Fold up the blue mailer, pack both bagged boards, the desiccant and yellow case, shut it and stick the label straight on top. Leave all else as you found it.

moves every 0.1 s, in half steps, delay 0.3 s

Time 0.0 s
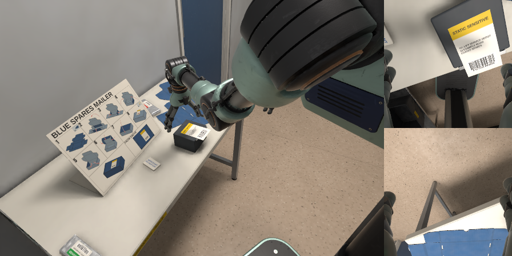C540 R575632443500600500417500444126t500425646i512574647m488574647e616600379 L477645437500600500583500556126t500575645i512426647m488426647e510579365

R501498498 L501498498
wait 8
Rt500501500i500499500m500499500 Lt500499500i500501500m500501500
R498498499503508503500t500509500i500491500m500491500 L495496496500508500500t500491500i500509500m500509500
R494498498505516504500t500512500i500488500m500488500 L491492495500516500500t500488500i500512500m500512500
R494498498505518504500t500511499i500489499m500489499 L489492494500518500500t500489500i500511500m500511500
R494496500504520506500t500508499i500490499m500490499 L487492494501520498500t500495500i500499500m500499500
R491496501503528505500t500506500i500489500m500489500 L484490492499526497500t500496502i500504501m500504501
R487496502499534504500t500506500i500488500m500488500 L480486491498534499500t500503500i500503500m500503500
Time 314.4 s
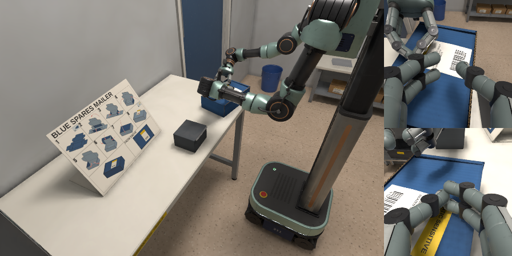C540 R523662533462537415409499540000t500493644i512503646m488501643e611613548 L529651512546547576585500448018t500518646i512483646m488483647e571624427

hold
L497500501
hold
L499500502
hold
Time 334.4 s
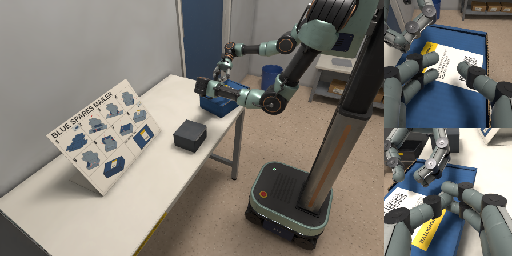C540 R525652540462538416409500542000t500494640i512504644m488505643e614614549 L526653515550547573582500443040t500530646i512472647m488472647e567623434

R569464526t500487500i500517500 L480462440
R569470521t500496500i500509500m500504500 L482466441
R574474519 L483468437
R575476515t500501500i500501500 L488470437
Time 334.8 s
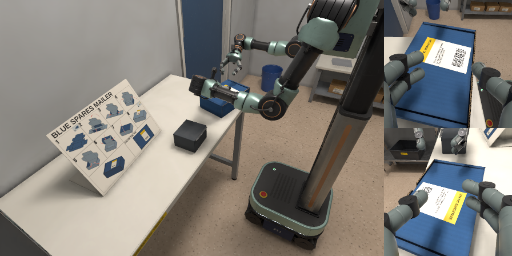C540 R540644546461538416409500542053t500463645i512531647m488533647e628620551 L521645502550547573582500443059t500539646i512462647m488463647e562621422

R578476514t500502500 L488472435
R578478514 L488474435
R577478516 L487474432
R559482512t500501500 L492480449
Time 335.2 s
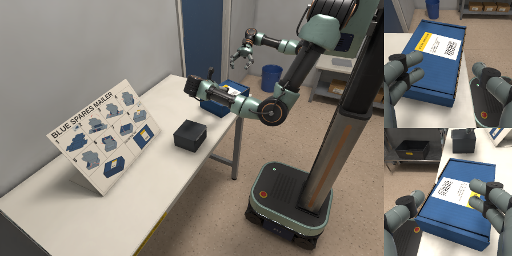C540 R556639549461538416409500542053t500464645i512533647m488534647e644622555 L518638489550547573582500443059t500539646i512462647m488462647e558617408

R528490505 L497490478
Rt500501500
R500500500t500502500m500499500
hold
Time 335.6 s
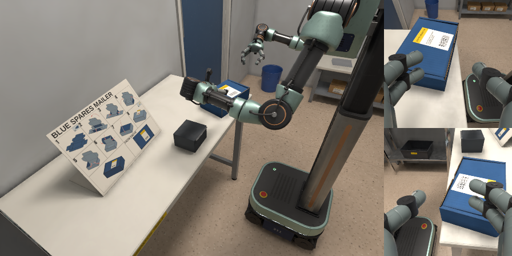C540 R566636551462538416409500542052t500464645i512533647m488534647e657621559 L516635480550547573582500443059t500539646i512462647m488462647e555612398

Rt500501500
hold
hold
hold
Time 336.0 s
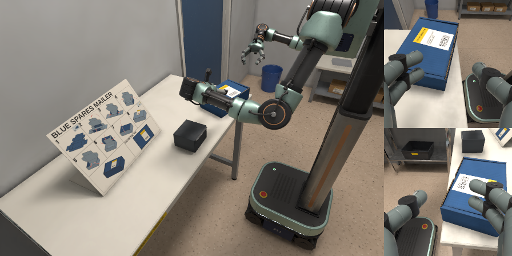C540 R566636551462538416409500541050t500466645i512533647m488533647e657621559 L516635480550547573582500443059t500539646i512462647m488462647e555612398

hold
hold
L503498499
hold
hold
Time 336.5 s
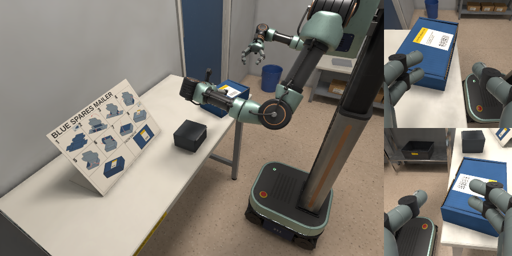C540 R566636551462538416409500541050t500466645i512533647m488533647e657621559 L516635480550547573582500443059t500539646i512462647m488462647e555612398

hold
hold
hold
hold
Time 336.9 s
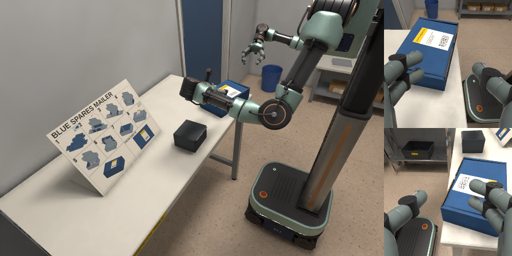C540 R566636551462538416409500541050t500466645i512533647m488533647e657621559 L516635480550547573582500443059t500539646i512462647m488462647e555612398

hold
hold
hold
hold
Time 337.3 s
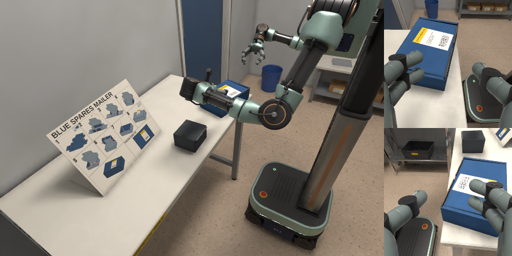C540 R566636551462538416409500541050t500466645i512533647m488533647e657621559 L516635480550547573582500443059t500539646i512462647m488462647e555612398

done
